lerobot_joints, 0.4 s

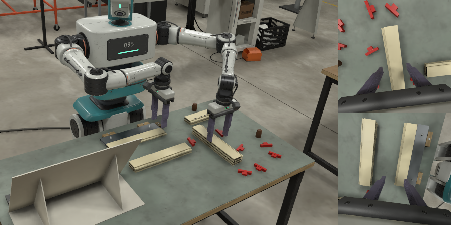R joints 87 7 -89 102 -93 91 5, 350 44 98, 0 0 -100, -100 0 0, 65. L joints 93 41 -104 85 94 -78 44, 524 240 60, 0 0 -100, 1 -100 0, 82. Torso joints 395. Base. Camera 1542 -825 1006, -68 53 -50, 57 82 8
{"right_j1.pos": 87.1, "right_j2.pos": 6.5, "right_j3.pos": -89.5, "right_j4.pos": 102.2, "right_j5.pos": -92.6, "right_j6.pos": 90.8, "right_j7.pos": 5.4, "right_grip.pos": 51, "left_j1.pos": 93.1, "left_j2.pos": 40.8, "left_j3.pos": -103.9, "left_j4.pos": 85.0, "left_j5.pos": 93.7, "left_j6.pos": -78.4, "left_j7.pos": 44.3, "left_grip.pos": 64, "t1.pos": 394.7, "forward.pos": 0.0, "left.pos": 0.0, "turn_left.pos": 0.0}

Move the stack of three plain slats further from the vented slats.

{"right_j1.pos": 87.1, "right_j2.pos": 6.5, "right_j3.pos": -89.5, "right_j4.pos": 102.2, "right_j5.pos": -92.6, "right_j6.pos": 90.8, "right_j7.pos": 5.4, "right_grip.pos": 51, "left_j1.pos": 89.8, "left_j2.pos": 39.8, "left_j3.pos": -104.3, "left_j4.pos": 83.4, "left_j5.pos": 91.8, "left_j6.pos": -75.6, "left_j7.pos": 44.2, "left_grip.pos": 64, "t1.pos": 394.7, "forward.pos": -0.1, "left.pos": 0.0, "turn_left.pos": 0.0}
